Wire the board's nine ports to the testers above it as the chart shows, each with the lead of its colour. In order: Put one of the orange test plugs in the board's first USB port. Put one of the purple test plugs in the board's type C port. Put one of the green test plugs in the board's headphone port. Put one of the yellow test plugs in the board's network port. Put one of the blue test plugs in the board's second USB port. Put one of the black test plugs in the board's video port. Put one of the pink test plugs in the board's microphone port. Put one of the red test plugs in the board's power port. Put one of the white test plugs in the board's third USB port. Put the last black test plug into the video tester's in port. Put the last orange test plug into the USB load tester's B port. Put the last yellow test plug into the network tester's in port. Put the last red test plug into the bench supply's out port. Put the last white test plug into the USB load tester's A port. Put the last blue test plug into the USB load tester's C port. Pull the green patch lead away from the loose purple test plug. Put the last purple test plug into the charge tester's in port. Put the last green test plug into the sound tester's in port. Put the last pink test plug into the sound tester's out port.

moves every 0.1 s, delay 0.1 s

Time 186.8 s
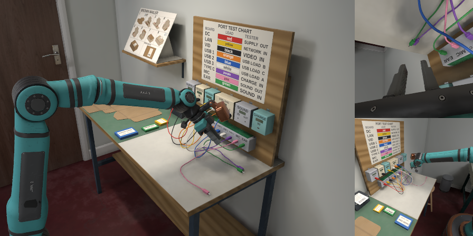C526 R548661521564576487522499598028

R537539498501522503500
R531533498500518502500
R525526499501515502500
R517517499500510501500
R509509500
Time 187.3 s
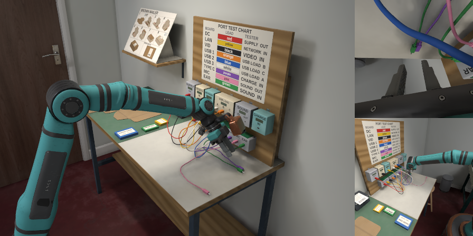C526 R562676520554579471548499588031

R503503500500503500500
R500500500
hold
hold
R499503502501499503482
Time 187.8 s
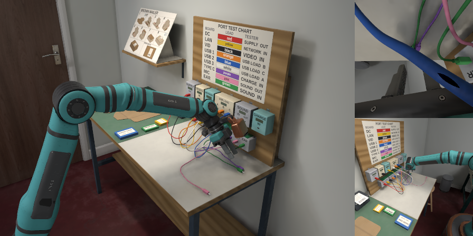C526 R563677520553579469551499586031

R499507505503498507500
R499513508506496511500
R499517511508496513500
R498520512508496514500
R498523511508496514500
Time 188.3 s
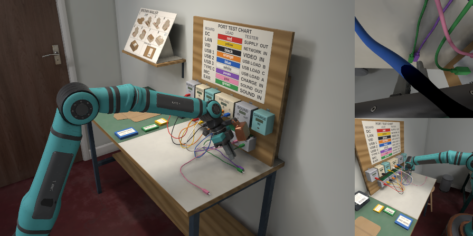C526 R563682523543587477547500588013

R498524509506497511500
R498524506505498508500
R498519504
R498514501
R496508498
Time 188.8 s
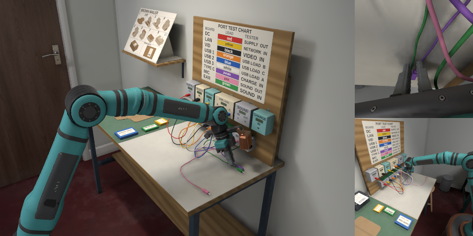C526 R563691525534593483545500590013

R492503495
R488499492
R485498491
R487498492
hold
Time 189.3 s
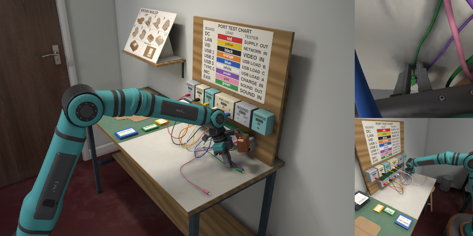C526 R559693523534593484545500590013

hold
R498499500500500500487
R499499500
hold
hold
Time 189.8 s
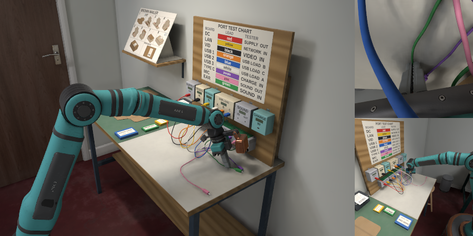C526 R558692522534593484545500589002

hold
hold
R491496495500501500500
R482494489500503500500
R472492483500507500500
R466492480500513500500
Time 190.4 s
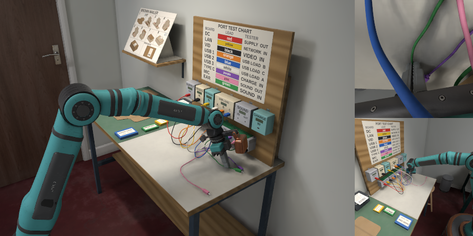C526 R556692521534593483545500589002

R463494480499518500500
R462497480499521500500
R462499480499521500500
R462502480500520501500
R466503482500515501500
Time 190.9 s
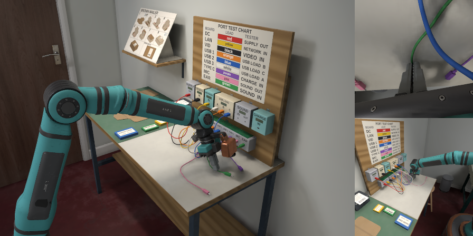C526 R543691513529593476564499577002

R471505484500510501500
R481503489
R490501494500503500500
hold
hold
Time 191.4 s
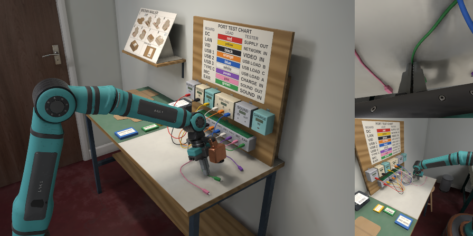C526 R533692507525593472574500567002

hold
R498499500500500500516
hold
hold
hold
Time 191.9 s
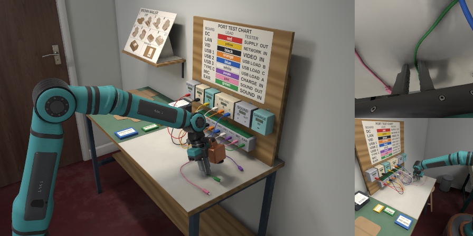C526 R533692507525593472575500566018

R499497499
R495489495499498499500
R492479492498497498506
R496467493497493495500
R507460498496490492507
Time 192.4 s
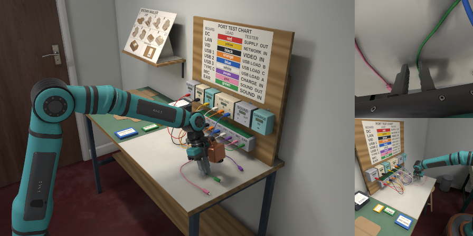C526 R532690506526592472574500567024

R526462508495487489500
R543468518494485487504
R556479527494485487500
R560488531495486488503
R558494531497488489500
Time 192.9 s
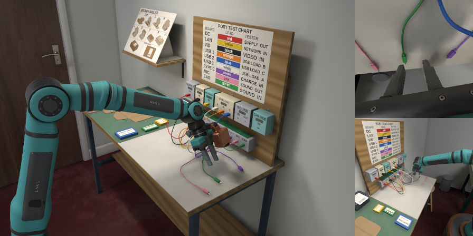C526 R542677510543586472561495579035

R552497528498490491500
R543498524499492492500
R533500519499494494500
R521499512
hold
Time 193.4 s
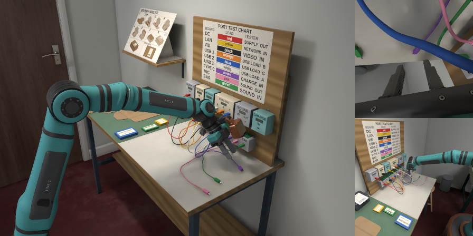C526 R562676521555580476550492586038

hold
hold
hold
R504508497
R510516494
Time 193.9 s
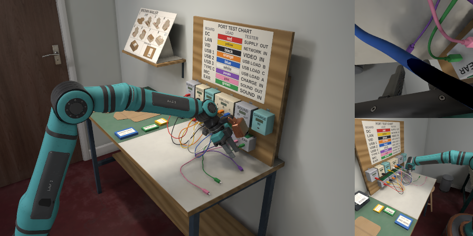C526 R565676522557578476548491587038

R516526490
R518531489
R515530490
R511526493
R506519496
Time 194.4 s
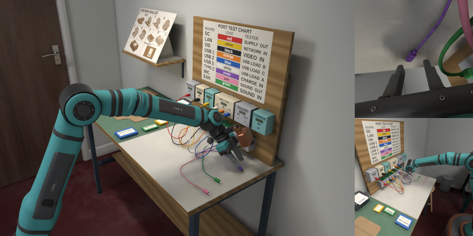C526 R571687519557579476548491587038

R503512498
R500505499
hold
hold
R499499500500499500462
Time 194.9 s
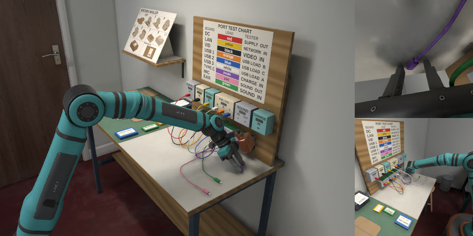C526 R572692518557578476548491587038

hold
hold
hold
hold
hold
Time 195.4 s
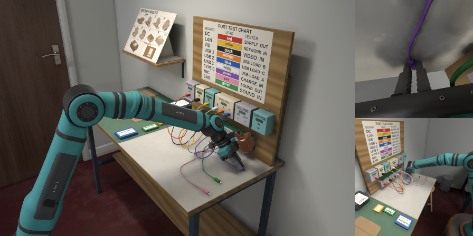C526 R572692518557578477547491588011

R492491495500499500500
R484482490500496500500
R474470483500493500500
R467462478500491500500
R463455475499489500500
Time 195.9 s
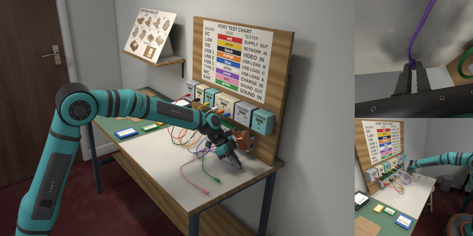C526 R568686515558578479543491590011

R463448475499487500500
R467441478499485500500
R473434482499483500500
R481430487498482499500
R488427492498481499500
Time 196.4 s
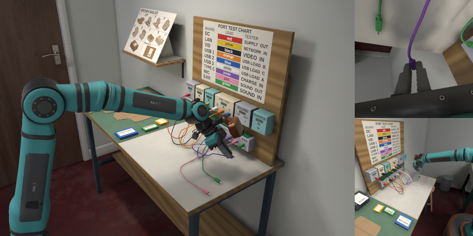C526 R555665506561578490525493596011

R496430497498479499500
R504436502498477499500
R512449508498475498500
R520463513498475498500
R526476516498474498500
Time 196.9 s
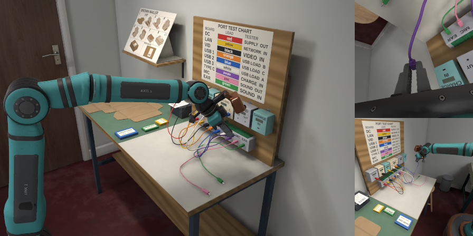C526 R556641506563577506495496600011

R529483519499474498500
R531487520499474497500
R532489521499475497500
R533493522499476497500
R534497523499478498500
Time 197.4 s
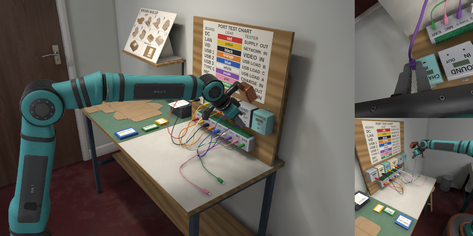C526 R568635514559576526462499592011

R531500521500482498500
R526502518500486498500
R516501512
R508499507
hold
